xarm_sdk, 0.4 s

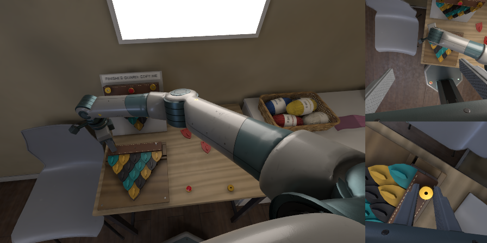R 645 119 74, 0 0 -100, 99 12 0, 28. L 611 172 690, 0 0 -100, 0 -100 0, 128. Base. Head -21 50. Camera 129 -26 768, 59 -24 -77, -37 -93 0
right.set_servo_cartesian([645.3, 118.8, 73.5, 180.0, 0.3, 97.0])
right.set_gripper_position(185)
left.set_servo_cartesian([611.0, 171.6, 689.7, 180.0, 0.2, 0.1])
left.set_gripper_position(850)
base.move(0.0, 0.0, 0.0)
head.move(-21.5, 50.0)

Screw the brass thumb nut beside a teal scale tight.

right.set_servo_cartesian([644.8, 118.3, 72.4, 180.0, 0.4, 78.7])
right.set_gripper_position(270)
left.set_servo_cartesian([610.7, 171.2, 689.9, 180.0, 0.1, 0.1])
